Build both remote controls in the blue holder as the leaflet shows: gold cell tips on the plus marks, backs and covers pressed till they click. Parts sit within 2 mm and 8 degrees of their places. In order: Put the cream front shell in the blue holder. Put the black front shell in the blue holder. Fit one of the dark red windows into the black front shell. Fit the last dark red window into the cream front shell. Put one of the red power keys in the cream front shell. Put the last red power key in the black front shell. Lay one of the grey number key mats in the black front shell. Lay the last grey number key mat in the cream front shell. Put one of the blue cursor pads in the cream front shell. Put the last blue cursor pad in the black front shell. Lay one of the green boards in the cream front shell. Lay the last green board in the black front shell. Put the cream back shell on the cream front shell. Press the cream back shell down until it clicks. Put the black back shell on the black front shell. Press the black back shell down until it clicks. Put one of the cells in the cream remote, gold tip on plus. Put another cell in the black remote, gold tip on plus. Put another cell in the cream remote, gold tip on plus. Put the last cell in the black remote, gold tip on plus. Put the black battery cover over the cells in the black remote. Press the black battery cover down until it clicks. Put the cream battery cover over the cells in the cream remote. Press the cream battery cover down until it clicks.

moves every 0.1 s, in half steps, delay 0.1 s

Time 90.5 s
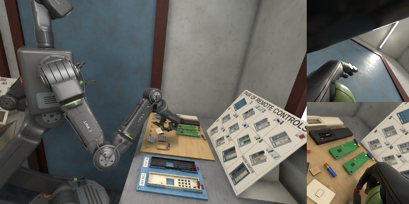C520 R526596417500600504597499523002t517534606i518557608m506544568r490541561l478540555e462597368 L408544483582451529549587508096t515512623i521394624m504394625r487393622l472396602e308587459

R524480383501520489500e474500446
R524488383501520489500
R524494383499520490500
R524498383499520490500
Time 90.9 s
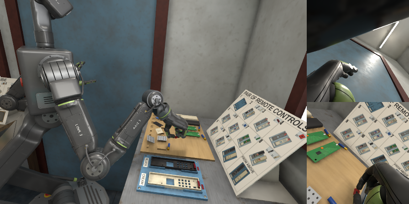C520 R531592391509599505599491509002t517534606i518557608m506544568r490541561l478540555e455597356 L408544483582451529549587508096t515512623i521394624m504394625r487393622l472396602e308587459

R524504383499522490500
R523512384499522490500
R523518387498520489500
R521526396496518490500
